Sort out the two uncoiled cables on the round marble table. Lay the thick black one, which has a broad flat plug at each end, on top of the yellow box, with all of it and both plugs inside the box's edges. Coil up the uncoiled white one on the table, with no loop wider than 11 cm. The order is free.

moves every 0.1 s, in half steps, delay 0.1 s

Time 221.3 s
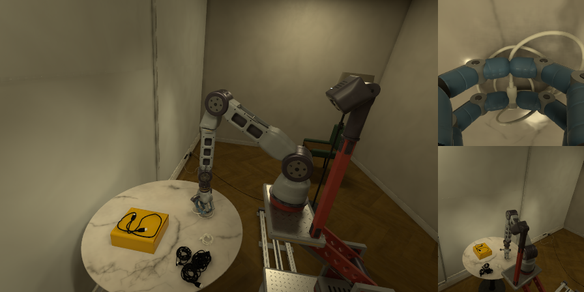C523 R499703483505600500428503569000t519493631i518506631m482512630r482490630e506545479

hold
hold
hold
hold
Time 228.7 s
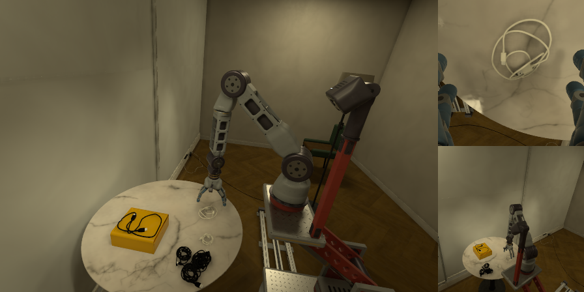C523 R509680482502600504401501513126t519427647i518573647m482572647r482428647e521522474

R500502502502490500500
R498506502504472497500
R497512505504458497500
R495516505504454499500
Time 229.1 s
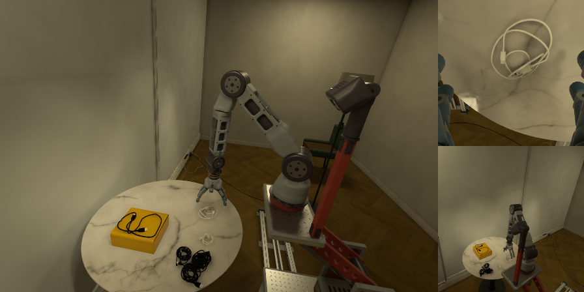C523 R509680482502600505400502504126t519426647i518575647m482574647r482426647e521523474

R493522507502454500500
R491526507502456502500
R491530509500458502500
R491530509500458502500
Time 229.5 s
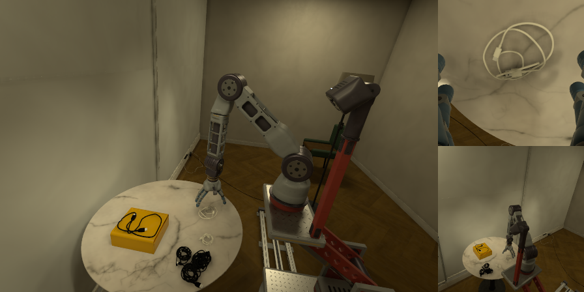C523 R507685484501600506405503469126t519426647i518575647m482574646r482426647e517529476

R495526511498458502500e483524521
R493524509498458502500e483520525
R497520508497458505500
R489526506497454505500
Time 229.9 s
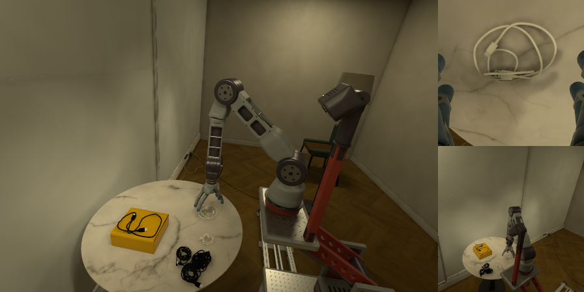C523 R507688486499600505415502447126t519426647i518575647m482574646r482426647e516531479

R487530506494456503500
hold
R498506502498486502500
R500500500
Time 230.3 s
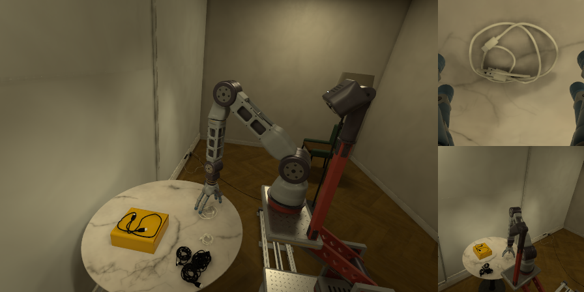C523 R505692486497600502428500430126t519426647i518575647m482574646r482426647e514534481

hold
hold
R500518500498500498500
R498536500497500496500
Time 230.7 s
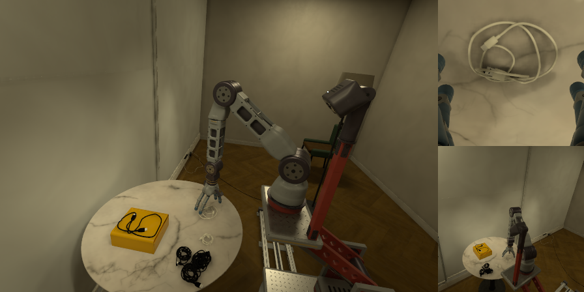C523 R504692486496600502429499429126t519426647i518575647m482574646r482426647e514534482

R498548500497500494500
R498544498
R498538498500500498500
R500530500500500498500
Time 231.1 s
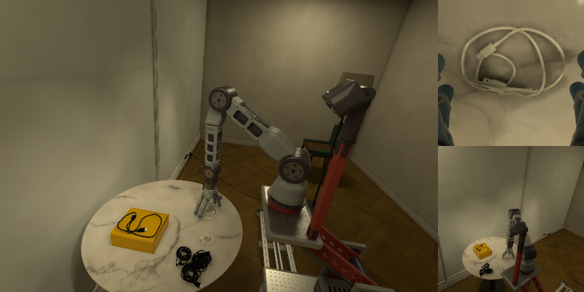C523 R504701486499600501429500429126t519426647i518575647m482574646r482426647e510542484

R500522500
R500514500
hold
hold
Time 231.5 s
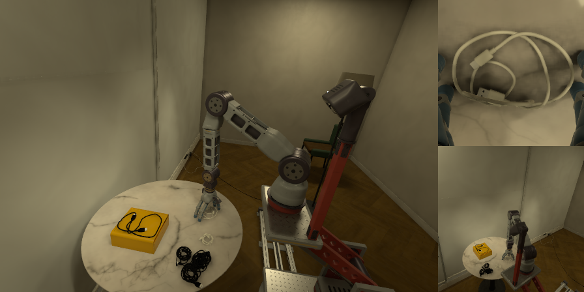C523 R504705486500600500429500429126t519426647i518575647m482574646r482426647e507547485

hold
Rt500503500i500496500m500496500r500504500
R500498500t500507500i500492500m500492500r500507500
Rt500510500i500490500m500490500r500510500
R500498500t500510500i500490500m500490500r500510500
Rt500508500i500490500m500490500r500510500
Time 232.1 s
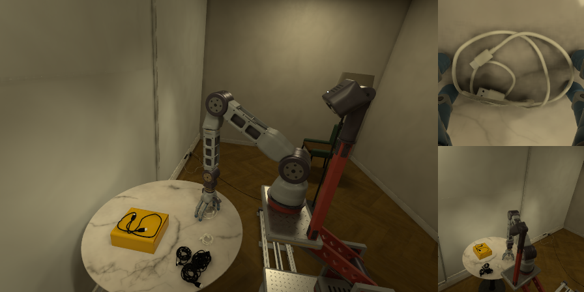C523 R504705486500600500429500429114t519435647i518565647m482565647r482435647e507547485

Rt500506500i500489500m500489500r500511500
Rt500505500i500490500m500489500r500511500
Rt500506500i500490500m500495500r500510500
Rt500507500i500496500m500495500r500504500
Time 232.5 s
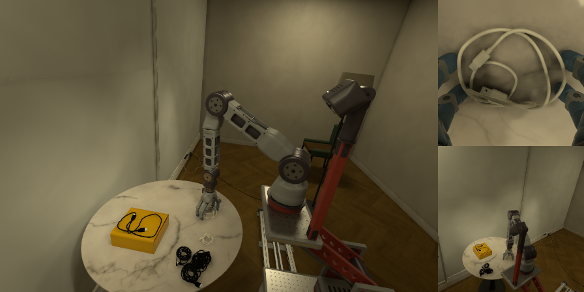C523 R504705486500600500429500429094t519443647i518553647m482552647r482447647e507547485

Rt500507500i500496500m500496500r500503500
Rt500498500i500496500m500494500r500504500
Rt500502500i500489500m500488500r500512500
Rt500507500i500483499m500483499r500518499
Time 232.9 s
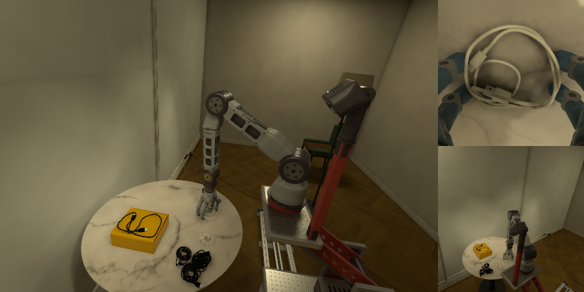C523 R504705486500600500429500429084t519448647i518548647m482547647r482452647e507547485

Rt500511499i500484498m500484498r500517498
Rt500502499i500507500m500509500r500492500
Rm500516500r500484500
Rt500496500m500519501r500482500
